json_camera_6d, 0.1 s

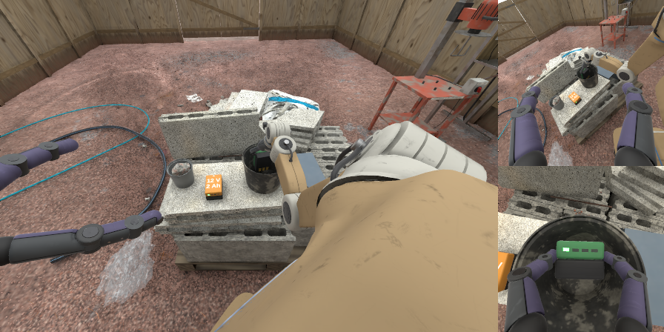R 66 -63 858, -13 20 97, 97 -17 16, 67, tips 0 -44 146, 0 40 146. L -169 18 221, 42 -32 85, 80 56 -19, 126, tips 0 75 146, 0 -74 147. Camera 1353, 0 -70 -71
{"right": {"position": [0.066, -0.063, 0.858], "rotation": [-0.195, -0.965, 0.174, 0.972, -0.167, 0.163], "gripper": 0.067, "thumb": [0.000, -0.044, 0.146], "index": [0.000, 0.040, 0.146]}, "left": {"position": [-0.169, 0.018, 0.221], "rotation": [0.416, -0.760, -0.499, 0.805, 0.563, -0.188], "gripper": 0.126, "thumb": [0.000, 0.075, 0.146], "index": [0.000, -0.074, 0.147]}}

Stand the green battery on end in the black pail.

{"right": {"position": [0.065, -0.044, 0.885], "rotation": [-0.198, -0.956, 0.216, 0.972, -0.164, 0.165], "gripper": 0.052, "thumb": [0.000, -0.015, 0.140], "index": [0.000, -0.001, 0.133]}, "left": {"position": [-0.169, 0.018, 0.221], "rotation": [0.416, -0.760, -0.500, 0.805, 0.564, -0.187], "gripper": 0.126, "thumb": [0.000, 0.075, 0.146], "index": [0.000, -0.074, 0.147]}}
